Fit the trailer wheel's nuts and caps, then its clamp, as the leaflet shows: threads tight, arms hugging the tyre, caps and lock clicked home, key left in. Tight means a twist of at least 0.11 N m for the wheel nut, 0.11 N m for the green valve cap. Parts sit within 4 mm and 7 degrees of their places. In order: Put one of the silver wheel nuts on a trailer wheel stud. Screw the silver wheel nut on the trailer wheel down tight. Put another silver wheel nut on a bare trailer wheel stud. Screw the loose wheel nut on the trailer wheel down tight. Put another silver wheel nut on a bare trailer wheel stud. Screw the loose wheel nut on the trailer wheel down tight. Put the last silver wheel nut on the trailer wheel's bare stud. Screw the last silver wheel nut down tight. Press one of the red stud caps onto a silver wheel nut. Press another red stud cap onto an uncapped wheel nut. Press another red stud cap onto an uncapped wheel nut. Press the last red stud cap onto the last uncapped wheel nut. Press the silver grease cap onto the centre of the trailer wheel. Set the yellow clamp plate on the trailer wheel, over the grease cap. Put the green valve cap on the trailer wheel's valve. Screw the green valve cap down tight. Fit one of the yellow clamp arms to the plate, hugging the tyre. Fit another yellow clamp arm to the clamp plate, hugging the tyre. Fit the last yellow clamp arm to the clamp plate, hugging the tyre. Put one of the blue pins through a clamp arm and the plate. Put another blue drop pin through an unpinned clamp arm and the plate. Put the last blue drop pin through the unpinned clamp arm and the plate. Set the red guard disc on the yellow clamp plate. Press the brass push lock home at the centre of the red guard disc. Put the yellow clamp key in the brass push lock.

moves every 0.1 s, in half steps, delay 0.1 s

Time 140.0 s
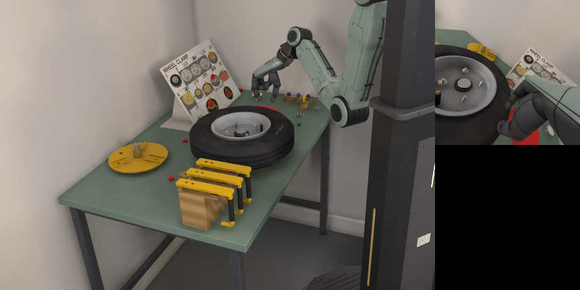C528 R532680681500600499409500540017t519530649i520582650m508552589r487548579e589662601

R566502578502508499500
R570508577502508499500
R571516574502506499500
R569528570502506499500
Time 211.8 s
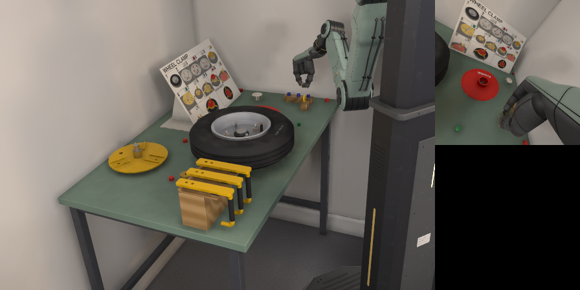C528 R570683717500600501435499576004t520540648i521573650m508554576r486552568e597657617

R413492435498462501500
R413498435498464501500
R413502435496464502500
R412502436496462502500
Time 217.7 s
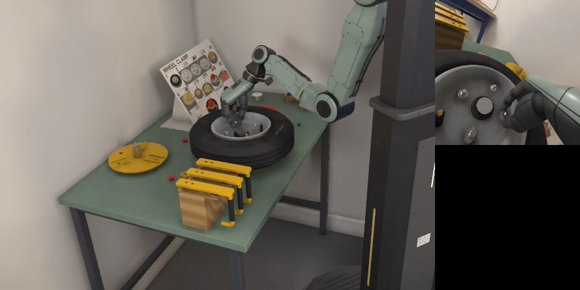C528 R500696662500600500402500482001t511542649i529569650m508554584r487550574e578659605

Rt511511496i496491496
Rt510512496
Rt505500500i498501500
Rt503498500i499504500
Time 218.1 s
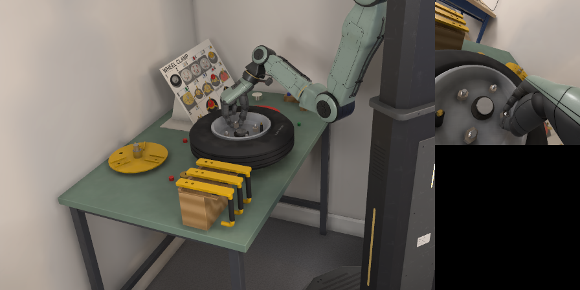C528 R500696662500600500402500482005t520539649i522572650m508554584r487550574e578659605

Rt502496500i499505500
Rt498497500i502503500
Rt491500500i508501500
Rt486504500i513496500
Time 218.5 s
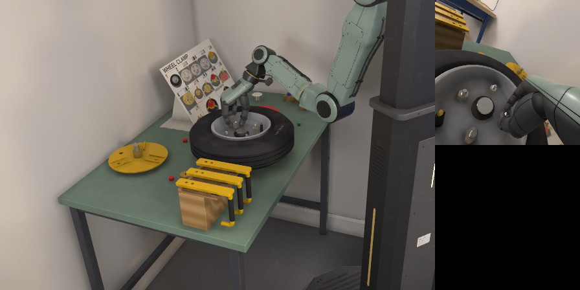C528 R500696662500600500402500482011t522536649i521577650m508554584r487550574e579659605

Rt486507500i513493500
Rt493508500i507492500
Rt501510499i499491499
Rt508511498i495489497
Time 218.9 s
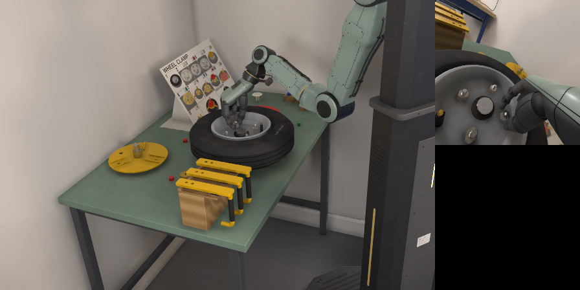C528 R500696662500600500402500482000t506543649i537569650m508554584r487550574e579659605

Rt509511498i494490497
Rt510507499i496494498
Rt510507499i496495498
Rt511507498i496494497
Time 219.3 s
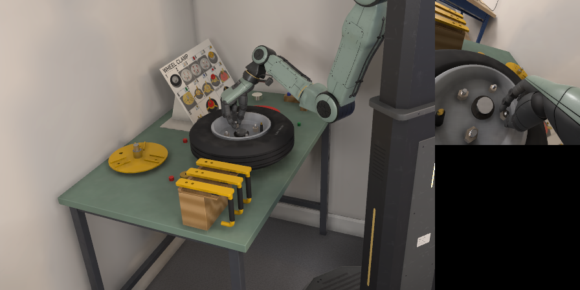C528 R500696662500600500402500482000t508545649i533566650m508554584r487550574e579659605

Rt511508498i495494497
Rt512509497i495494497
Rt512510497i495493497
Rt511511496i495491496
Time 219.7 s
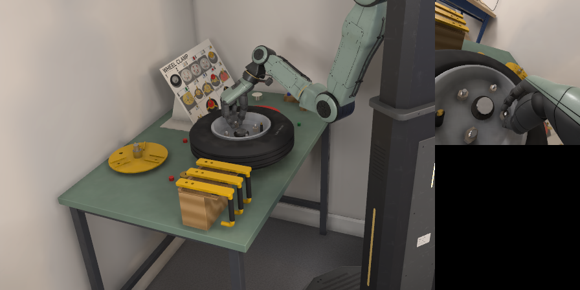C528 R500696662500600500402500482002t513541649i527570650m508554584r487550574e579659605

Rt510512496i496490497
Rt509513496
Rt504499500i499502500
Rt502496500i500505500
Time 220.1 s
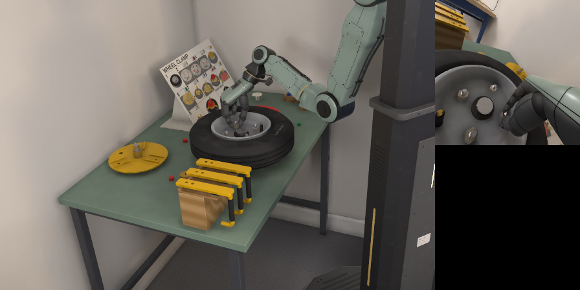C528 R500696662500600500402500482005t521539649i521572650m508554584r487550574e578659605

Rt499496500
Rt493498500i505502500
Rt487502500i511498500
Rt485507500i514494500
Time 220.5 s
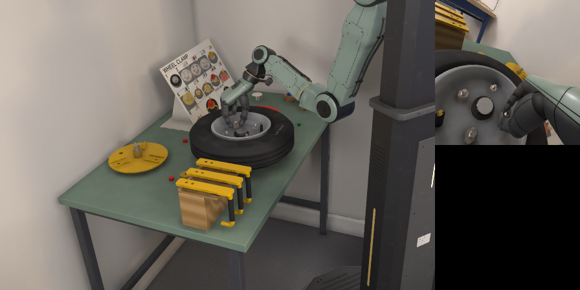C528 R500696662500600500402500482011t520536649i523577650m508554584r487550574e579659605

Rt490508499i510493499
Rt498509499i502492499
Rt506510499i496490498
Rt509511499i494489497
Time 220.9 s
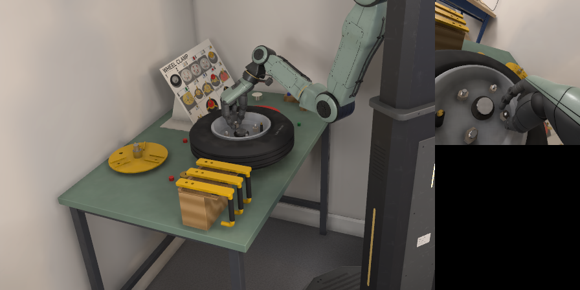C528 R500696662500600500402500482000t506544649i535568650m508554584r487550574e579659605

Rt510507499i496494498
Rt510507499
Rt511507499i496494498
Rt511507498i495494497
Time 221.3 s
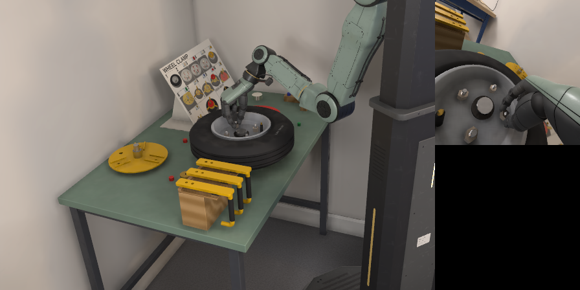C528 R500696662500600500402500482000t508544649i533566650m508554584r487550574e579659605

Rt512508497i495494497
Rt512509497i494493497
Rt512510497i495492497
Rt511512497i496491497
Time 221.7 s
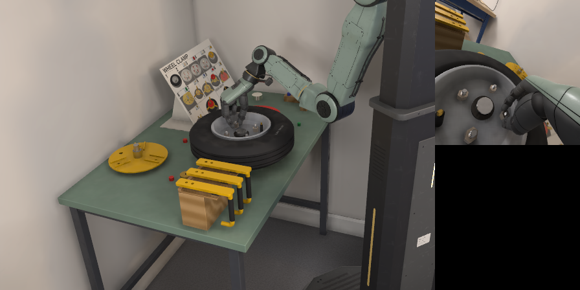C528 R500696662500600500402500482003t514540649i526571650m508554584r487550574e578659605

Rt509513496
Rt504500499i498501500
Rt503497499i499504499
Rt501496499i499505499
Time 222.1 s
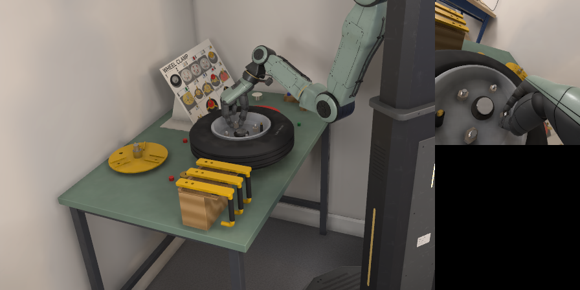C528 R500696662500600500402500482005t521539649i521573651m508554584r487550574e578659605

Rt497497500i503503500
Rt490500500i509500500
Rt485505500i513495500
Rt486508500i512493500
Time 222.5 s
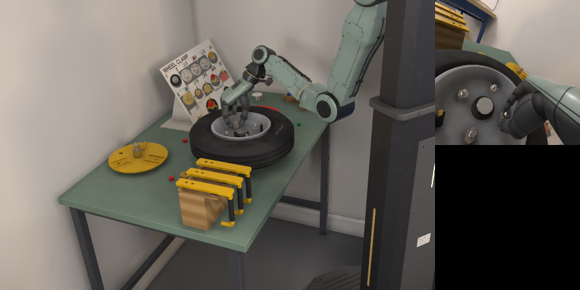C528 R500696662500600500402500482011t517535649i525577650m508554584r487550574e579659605

Rt494509500i505493500
Rt503510500i498491499
Rt509511499i495489497
Rt511508499i495492498
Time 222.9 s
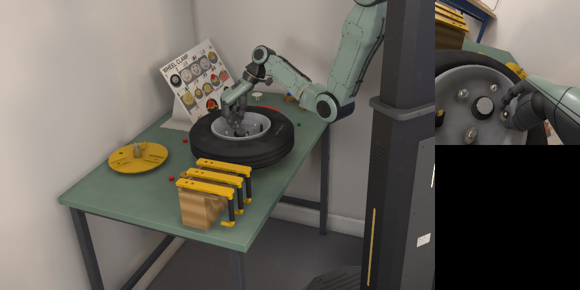C528 R500696662500600500402500482000t506544649i535568650m508554584r487550574e579659605

hold
Rt510507499i496494498
Rt511507498i496494497
Rt511508497i495494496
